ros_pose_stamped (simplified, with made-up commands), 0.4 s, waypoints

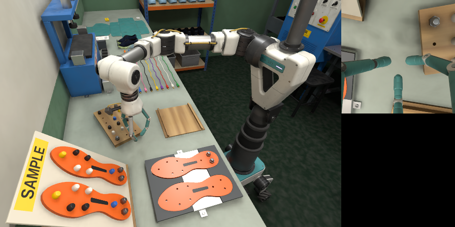R 661 -82 917, -1 1 -100, -48 -88 0, 29, tips 0 -20 199, 18 10 200, -18 10 199. Base. Camera 777 452 1529, -34 -66 -67, -90 44 2
pose: {position: {x: 0.6605, y: -0.0824, z: 0.9168}, orientation: {x: -0.969, y: 0.247, z: 0.006, w: 0.001}}
gripper: {position: 0.0285}
thumb: {thumb_x: 0.0000, thumb_y: -0.0201, thumb_z: 0.1994}
index: {index_x: 0.0182, index_y: 0.0104, index_z: 0.1996}
middle: {middle_x: -0.0181, middle_y: 0.0105, middle_z: 0.1993}
base: {forward: 0.0000, left: 0.0000, turn_left: 0.000}

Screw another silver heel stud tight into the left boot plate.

pose: {position: {x: 0.7278, y: -0.1443, z: 0.9094}, orientation: {x: -0.998, y: -0.059, z: 0.001, w: 0.002}}
gripper: {position: 0.0286}
thumb: {thumb_x: 0.0000, thumb_y: -0.0199, thumb_z: 0.1993}
index: {index_x: 0.0187, index_y: 0.0105, index_z: 0.1996}
middle: {middle_x: -0.0182, middle_y: 0.0102, middle_z: 0.1994}
base: {forward: 0.0000, left: 0.0001, turn_left: 0.000}
